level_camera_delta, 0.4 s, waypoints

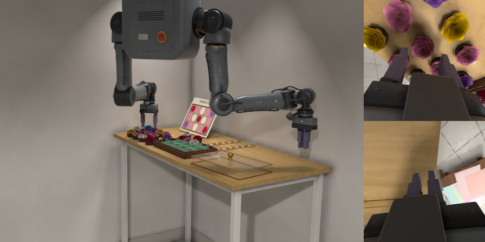R 523 413 1889, 0 100 0, 67 0 -74, 16. L -179 447 2520, 0 100 0, 97 0 -24, 60. Base. Camera 1299, 0 16 99, 100 -1 0

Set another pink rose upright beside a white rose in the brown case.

R500500500500500500500 L498500501500500500500 B500500500
